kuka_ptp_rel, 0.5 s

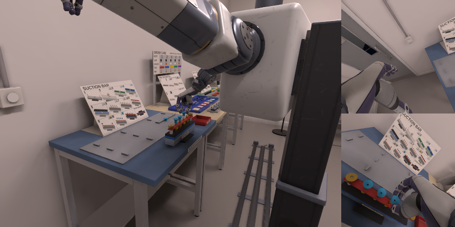R joints 73 57 -94 136 34 -73 78, 438 -151 994, 2 1 -100, 98 19 2, 19, tips 15 29 125, 24 64 125, 6 63 126, -10 41 61, -22 40 56. L joints 157 73 -101 122 98 -115 70, 353 354 1378, 0 0 -100, -88 -48 0, 96, tips 15 12 123, 21 -106 124, 4 -106 125, -13 -107 122, -28 -104 102. Torso joints 784. Base. Camera -115 624 1257, 62 -74 -28, -77 -64 1

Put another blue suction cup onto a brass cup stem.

R: PTP_REL {A1 0.49, A2 0.04, A3 0.44, A4 -1.78, A5 3.10, A6 1.80, A7 -1.92}
R: GRIP(4.4)
R: SET_thumb({thumb_x -1.5, thumb_y 0.1, thumb_z -0.3})
R: SET_ring({ring_x 0.0, ring_y 1.0, ring_z -0.8})
R: SET_little({little_x -0.3, little_y -0.1, little_z -1.0})
L: PTP_REL {A1 0.02, A2 0.08, A3 0.00, A4 0.01, A5 -0.02, A6 -0.02, A7 -0.07}
